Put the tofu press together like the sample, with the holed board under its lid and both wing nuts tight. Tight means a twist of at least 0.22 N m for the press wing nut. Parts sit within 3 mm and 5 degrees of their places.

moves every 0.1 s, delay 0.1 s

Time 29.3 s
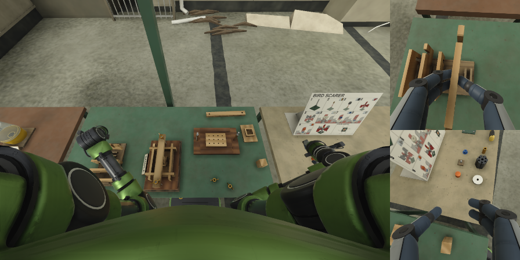C562 R638658300551585515529500404050t500466646i512533647m488533647e549655244 L369673324452588495502507600006t500512644i512488646m488489646e445655245 E500562

L561462534499525499500
L570477538500529499500
L577488536500531499500
L581492533500532499500
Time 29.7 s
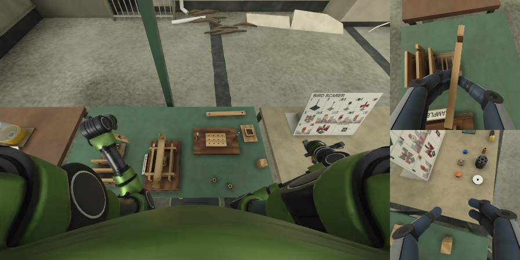C562 R638658300551585515529500404050t500466646i512533647m488533647e549655244 L388661335453588506527508596006t500512644i512488646m488489646e442655249 E500562

L584494528500533499500
L586494523500533499500
L587495517500534499500
L588494511500534500500
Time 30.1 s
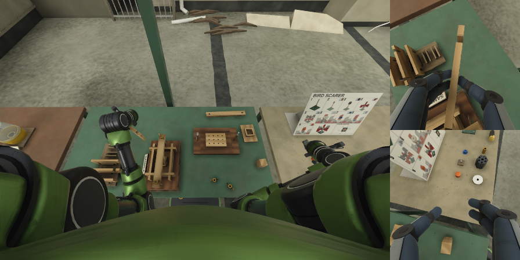C562 R638658300551585515529500404050t500466646i512533647m488533647e549655244 L413659344457588521558508581006t500512644i512488646m488489646e443655247 E500562

L588494504500534500500t500480490m500518491
L589494499500534499500
L588494492500534499500
L588494486501535499500
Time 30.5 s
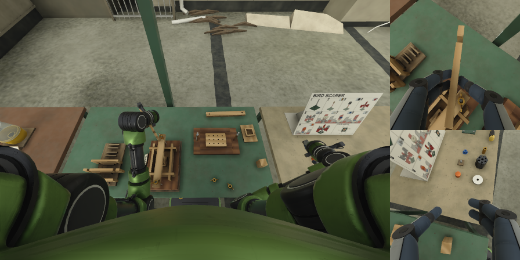C562 R638658300551585515529500404050t500466646i512533647m488533647e548655244 L441657346467588535583509555006t500512644i512489646m488489646e443655246 E500562

L586493480501535499500
L585493474501535499500
L583492467501535499500
L580493462501535499500
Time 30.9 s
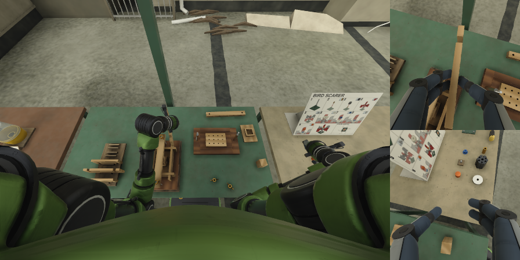C562 R638658300550585515529500404050t500466646i512533647m488533647e548655244 L468654340482587545597509521006t500512644i512489646m488489646e442655244 E500562

L576495458501535499500
L570498458501533499500
L555506464501527499500
L539512473500519499500
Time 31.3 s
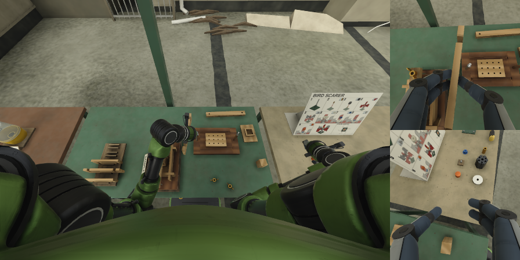C562 R638658300550585515529500404050t500466646i512533647m488533647e548655244 L492653328500587550599509485006t500512644i512489646m488489646e440655243 E500562

L522513484500511499500
hold
L503504496
L501501498500501499500
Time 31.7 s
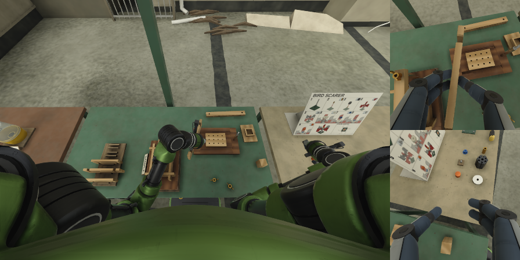C562 R638658300550585515529500404050t500466646i512533647m488533647e548655244 L499656323506586550596508473006t500512644i512489646m488489646e438655241 E500562

L500500498
hold
B500501500
B500508500
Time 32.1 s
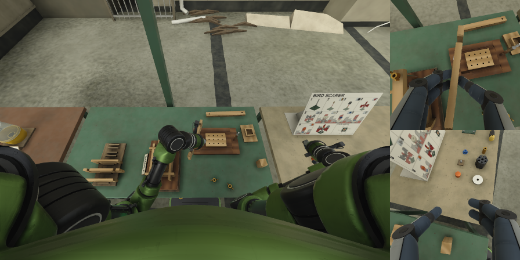C562 R638658300550585515529500404050t500466646i512533647m488533647e548655244 L500657323507586550596508473006t500512644i512489646m488489646e438655241 E500562

B501520500
B503534500
B505546500
B505556501
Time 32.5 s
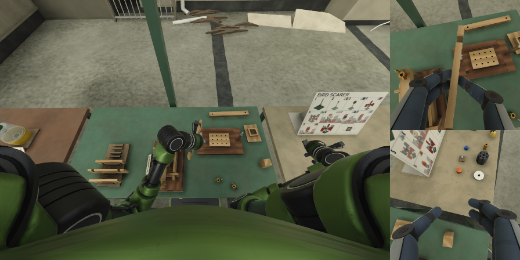C562 R637658300550585516529500404050t500466646i512533647m488533647e548655244 L498656323507586550596508473006t500512644i512489646m488489646e437654240 E500562

B505561501
B506562501
B506559500
B505553500
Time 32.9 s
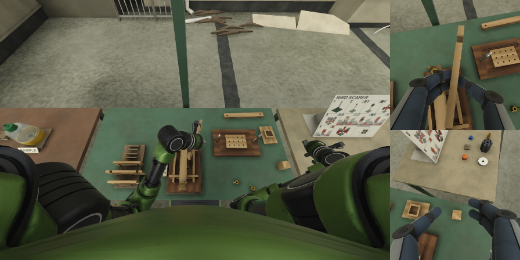C562 R639657300551585515529500404050t500466646i512533647m488533647e553655243 L500657323507586550596507473006t500512644i512489646m488489646e442655240 E500562

B504543500
B503531500
B501518500
hold
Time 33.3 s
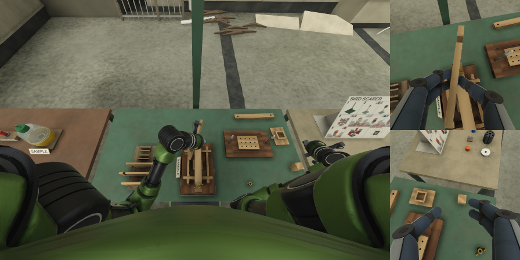C562 R639657300551585515529500404050t500466646i512533647m488533647e552655243 L501657323508586550596507473006t500512644i512489646m488489646e441655240 E500562

hold
hold
Lt500480491i500518491
hold
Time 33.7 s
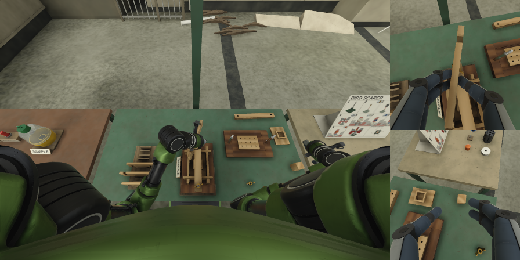C562 R638658300550585515529500404050t500466646i512533647m488533647e547655244 L499657323507586550596508473006t500512644i512489646m488489646e437655241 E500562

hold
L509501499500505500500 B500500500
L526503500500511500500
L547506501501520500500
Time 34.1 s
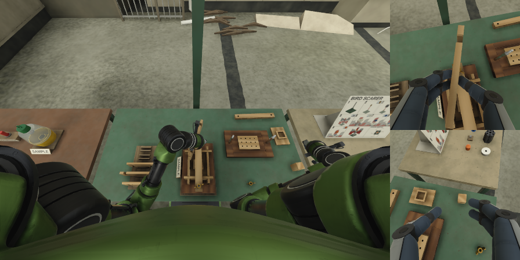C562 R639657300551585515529500404050t500466646i512533647m488533647e549655244 L501657323508586550595508470006t500512645i512489646m488489646e439655241 E500562

L563508502501526500500
L573510502501531500500
L579511502501534500500
L582511502501535500500
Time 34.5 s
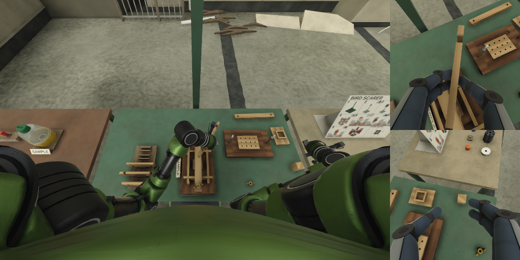C562 R638658300550585515529500404050t500466646i512533647m488533647e548655244 L520660324521586546584509446006t500512645i512489646m488489646e444655250 E500562

L583511502501536500500
L584512502501536499500
L583514502501536499500
L582519502501536499500
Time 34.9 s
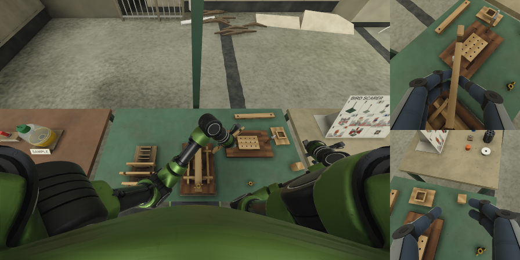C562 R638658300550585515529500404050t500466646i512533647m488533647e548655244 L547664324536586536557510419006t500512645i512489646m488489646e458652263 E500562

L580524502501535499500
L575534502500533499500
L568543502500529499500
L554554501500524499500
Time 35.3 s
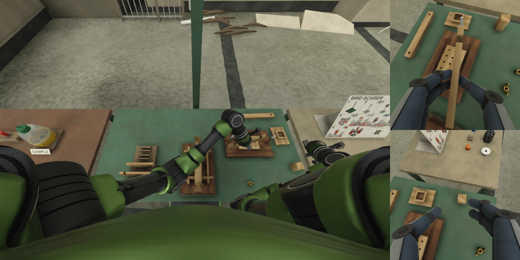C562 R638658300550585515529500404050t500466646i512533647m488533647e548655244 L572673324547585521524511404006t500512645i512489646m488489646e475645275 E500562

L540560500501518499500
L523555499501511499500
L510544499
L502528499
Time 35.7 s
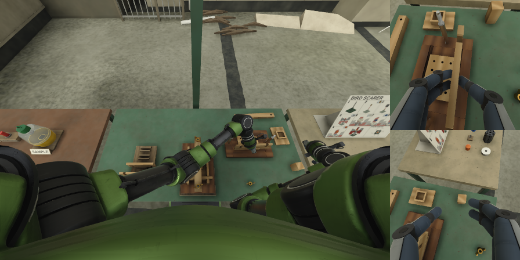C562 R638658300550585515529500404050t500466646i512533647m488533647e547655243 L585690324551585512505511401006t500512645i512489646m488489646e486636282 E500562

hold
L499505500
hold
hold
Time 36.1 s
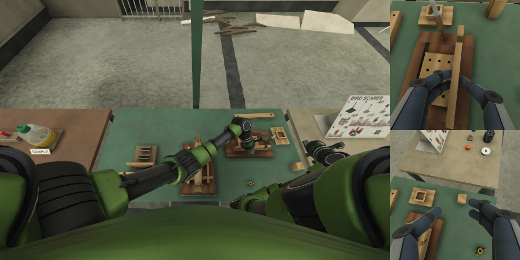C562 R638658300550585515529500404050t500466646i512533647m488533647e548655243 L586695324552585512504511401006t500512645i512489646m488489646e488635283 E500562

hold
hold
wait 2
L498498499
hold
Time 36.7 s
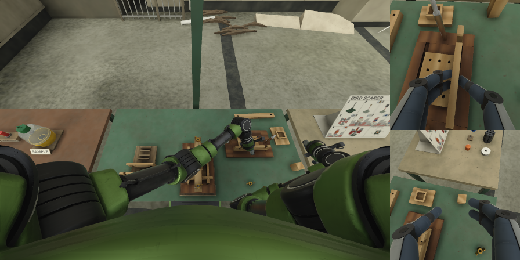C562 R638658300550585515529500404050t500466646i512533647m488533647e548655243 L585696325552585512505511401006t500512645i512489646m488489646e488635283 E500562

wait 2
L499499499
L501500498498501501500
L503501498497502501500
L503502498497502501500
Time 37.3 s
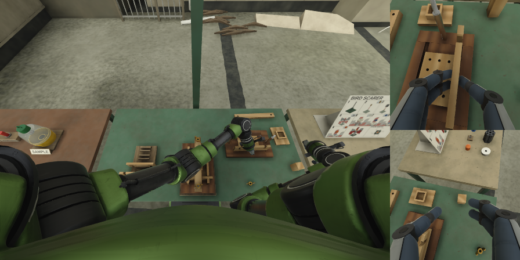C562 R638658300550585515529500404050t500466646i512533647m488533647e548655243 L586696324551585511504510401006t500512645i512489646m488489646e488635283 E500562

L501503498
L500504499499501500500
L499505499
L499504501
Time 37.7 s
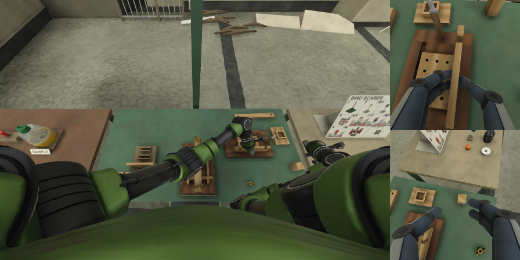C562 R638658300550585515529500404050t500466646i512533647m488533647e548655243 L586697324551586508502508400006t500512645i512489646m488489646e490633285 E500562

L498503502
L497502501
L496502500500500501500
L497502498500500502500
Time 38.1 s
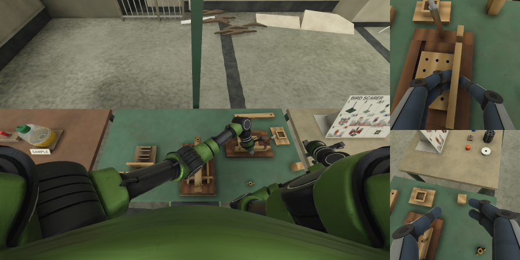C562 R638658300550585515529500404050t500466646i512533647m488533647e548655243 L586698325551586508502508400006t500512645i512489646m488489646e491632285 E500562

L499503498500500503500
L501503498500500503500
L501504499
hold
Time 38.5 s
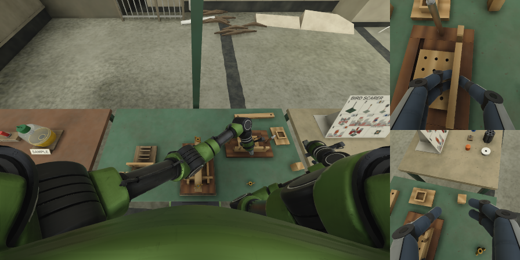C562 R638658300550585515529500404050t500466646i512533647m488533647e548655243 L586700325548587508502507400006t500512645i512489646m488489646e492631286 E500562

L499501499500500501500
L499501499
hold
hold
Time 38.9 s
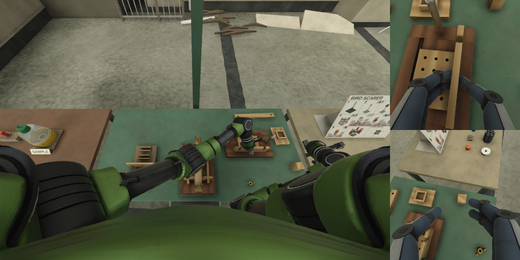C562 R638658300550585515529500404050t500466646i512533647m488533647e548655244 L586700325547588507502507400006t500512645i512489646m488489646e493630287 E500562

hold
L499499499
hold
hold
hold
L499499499
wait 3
Lt500486494i500512495m500513494
L499500499t500496499i500504499m500504499
L499501499t500501500i500499500m500499500
L499502499t500502500i500498500m500498500
Lt500503500i500497500m500497500
Lt500504500i500496500m500495500
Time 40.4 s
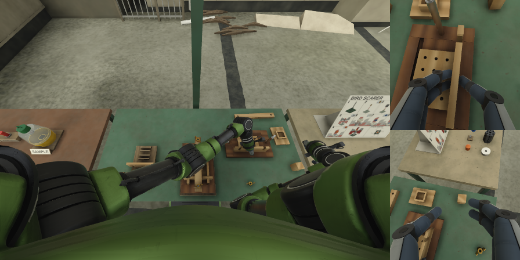C562 R638658300550585515529500404050t500466646i512533647m488533647e548655244 L586700325547588507502507400010t500514645i512487646m488487647e493630287 E500562

Lt500505500i500495500m500495500
hold
Lt500502500
hold
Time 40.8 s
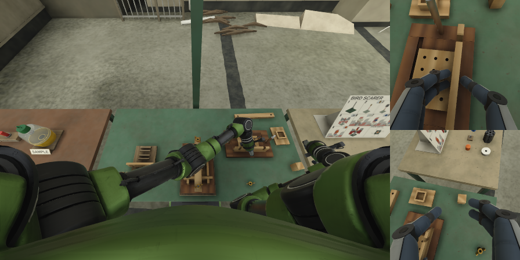C562 R638658300550585515529500404050t500466646i512533647m488533647e548655243 L586701325547588507502507400019t500519645i512483646m488483646e493630286 E500562

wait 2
R497499501500499500500t500505500i500495500m500495500 L499496499
R489500508500496500500t500512500i500488500m500488500 L499485499
R478500518500491500500t500508498i500494499m500494499 L497471500
R464501531500485500500t500503500i500497500m500497500 L491453505500498500500
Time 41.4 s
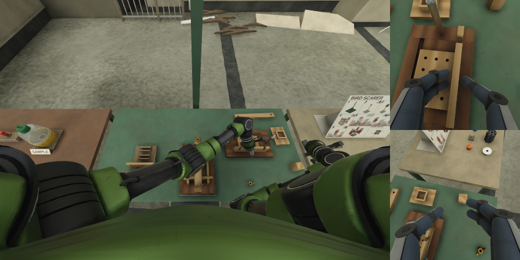C562 R637658301550585516531500405037t500473646i512527647m488527647e547655243 L586699325547588507502507400021t500519645i512482646m488482646e492630286 E500562

R451501542499479500500t500502500i500498500m500498500 L482443513501495500500t500506500i500495500m500494500
R441502549499475500500t500512497i500490498m500490498 L467446527501490500500t500514500i500486500m500486500
R435502552499473500500t500503500i500496500m500496500 L452457539501485500500t500514500i500486500m500486500
R431503551499472500500t500506499i500495499m500495499 L442474548501482500500
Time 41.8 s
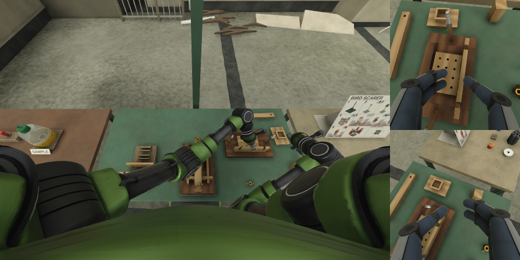C562 R622659315546585526551499414024t500480644i512521646m488521646e546655241 L580683330547588511508508401036t500527645i512475646m488474647e488634285 E500562

R428503549500471500500t500512496i500490497m500490497 L436487552501480501500i500495500
R424503544500471500500t500498501i500501501m500501501 L433495553501479501500
R422503539500471500500t500495502 L432498552501478501500
R419503532500471500500 L430500550501478501500
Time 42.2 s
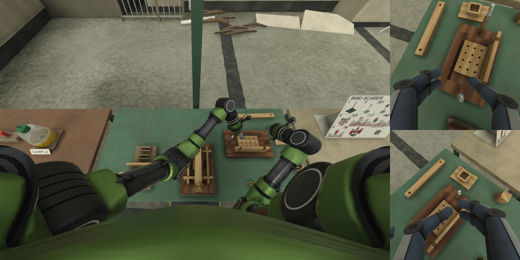C562 R600660331537585537574497433014t500485643i512516645m488516645e547654239 L561678347543588521529509405050t500534645i512467646m488467647e478639286 E500562

R417503526499471500500 L429500548501478500500
R414503520499470500500 L426500545501478500500
R413502514499470500500 L425499543501478501500
R412502508500470500500 L423499539501478501500
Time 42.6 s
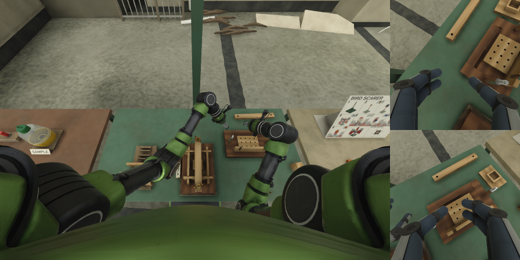C562 R575661340524586546591496459025t500478646i512521647m488521647e549654237 L539678363536588531551510414050t500534645i512467646m488467647e468642287 E500562

R412502502500471500500 L422498536501477501500
R413503496500471500500 L420498531501477500500
R413503490500470500500 L418497527501477500500
R414503483500470500500 L416497523501477500500
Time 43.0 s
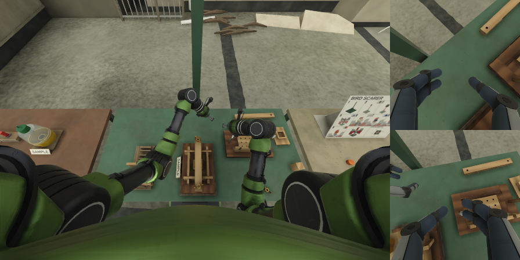C562 R547662341510586551599495489025t500478646i512521647m488521647e552654236 L515678375527588540570510429050t500534645i512467646m488467647e459645286 E500562

R415503477499470501500 L415497518501477501500
R417503470499470500500 L415497514501477501500
R420503465499470500500 L415496509500476500500
R423503459500470500500 L414495505500476500500
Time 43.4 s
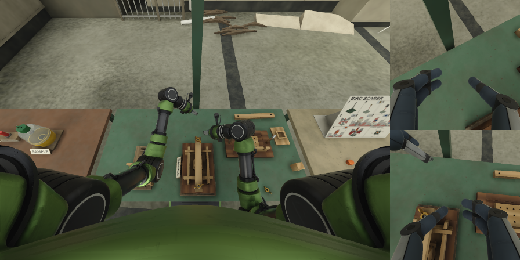C562 R521663335494586551598494521025t500478646i512521647m488521647e555654235 L488677381516587546585511449050t500534645i512467646m488467647e450647283 E500562

R425503454500470500500 L414495500501475500500
R428503449500470500500 L414494495501475500500
R432506446499470500500 L415494490501475500500
R439515448499472500500 L416493486501475500500
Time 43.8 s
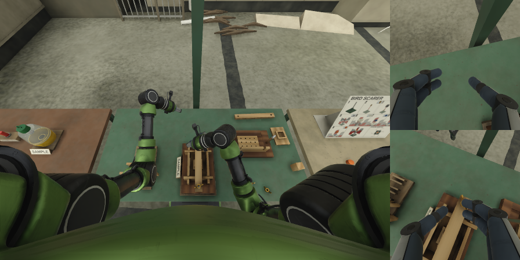C562 R497664322479586547586493551025t500478646i512521647m488521647e558654236 L461676382504587549596510473050t500534645i512467646m488467647e443650278 E500562

R448525454499476501500 L417494481501475500500
R464532466500483501500 L418493477501475500500
R479532479 L419492472501475500500
R491523489 L421491468501474500500
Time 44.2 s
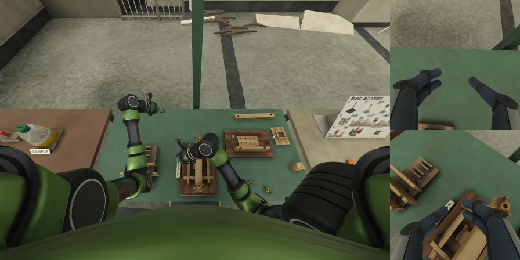C562 R481671308469586540571493570025t500478646i512521647m488521647e561654236 L435674377492587549600509500050t500534645i512467646m488467647e439652271 E500562

R497512495500498500500 L423491463501473500500
L426491458501473499500
L428490454501473499500
L432489449502473499500
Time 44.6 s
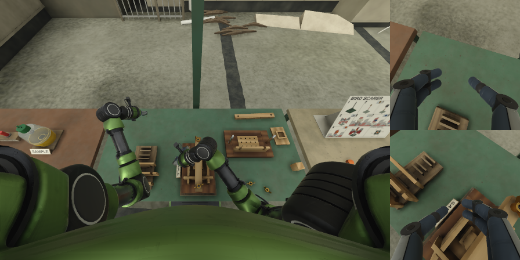C562 R480676307468586539569493572025t500478646i512521647m488521647e562654235 L410671366479587546596508528050t500534645i512467646m488467647e436653264 E500562

L436488444502472500500
L441486440502472500500
L445486436502471500500
L448485433502471499500
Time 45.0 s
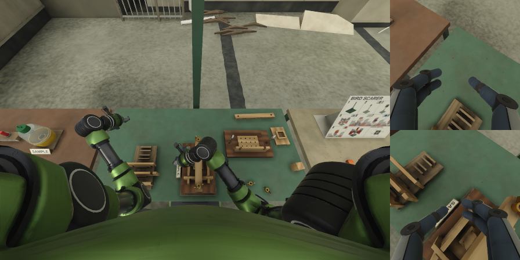C562 R480676307468586539569493572025t500478646i512521647m488521647e562654235 L389667350468586540583506555050t500534645i512467646m488467647e438654255 E500562

L451485430502470499500
L454484428502470499500
L457484428503470500500
L461484429503471500500
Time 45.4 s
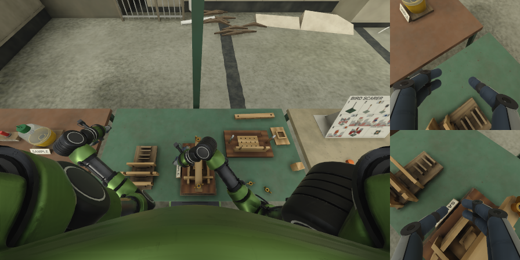C562 R480676307468586539569493572025t500478646i512521647m488521647e562654235 L373663328458586530562503578050t500534645i512467646m488467647e442655248 E500562

L465485433503473500500
L473488444502478500500
L480491458501484501500
L489494475500490501500
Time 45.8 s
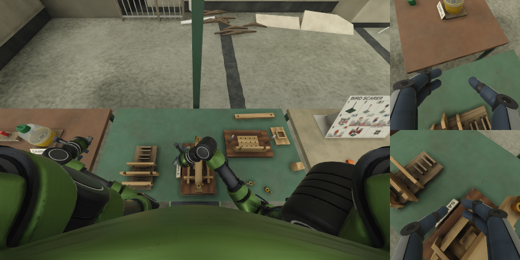C562 R480676307468586539569493572025t500478646i512521647m488521647e562654236 L361659308452585521538499592050t500534645i512467646m488467647e447655246 E500562

hold
hold
hold
hold
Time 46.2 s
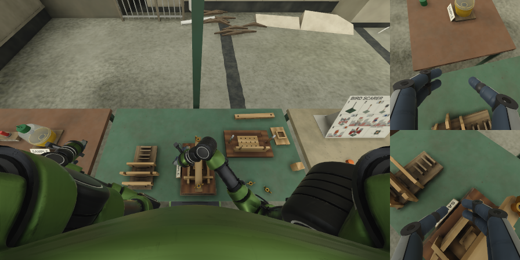C562 R480676307468586539569493572025t500478646i512521647m488521647e562654235 L359658304450585517532500595050t500534645i512467646m488467647e448655245 E500562

hold
hold
L501500499
L502500499
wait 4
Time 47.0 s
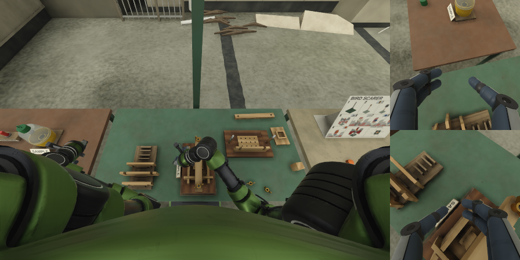C562 R480676307468586539569493572025t500478646i512521647m488521647e562654235 L359658304450585517532500595050t500534645i512467646m488467647e448655245 E500562

B499502506
B495505521
R500500499 B490510539
R498500498500500500500 B487513551
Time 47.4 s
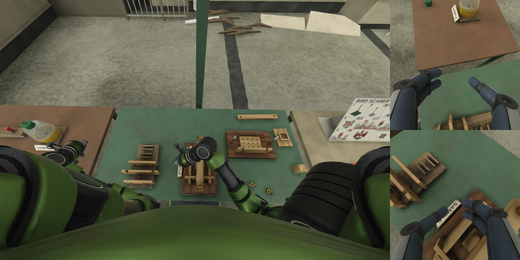C562 R479676307468586539569494572025t500478646i512521647m488521647e562654234 L359657303449585517532500595050t500534645i512467646m488467647e448655245 E500562

B487514553
B489511545
B492507529
hold
